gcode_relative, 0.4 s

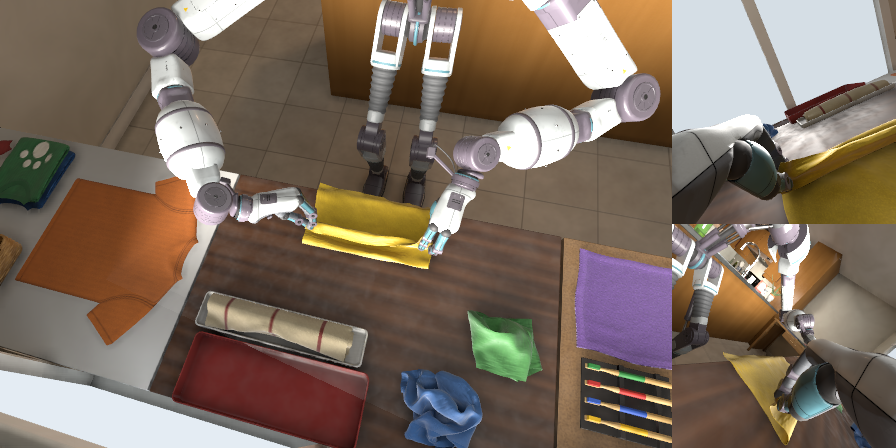R 650 -152 826, -3 46 -89, -45 78 43, 0, tips 20 53 153, 31 66 156, 6 61 155. L 646 165 825, 37 -20 -91, -92 -1 -38, 0, tips 21 -48 154, 31 -61 154, 6 -57 153. Base. Camera 1102 118 1812, -42 -17 -89, -26 96 -7

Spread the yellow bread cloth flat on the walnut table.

T1 G91 G1 X-4.9 Y0.1 Z-5.1
T2 G91 G1 X-5.7 Y0.1 Z-5.2 A-0.2 B-1.1 C0.0 S0.0
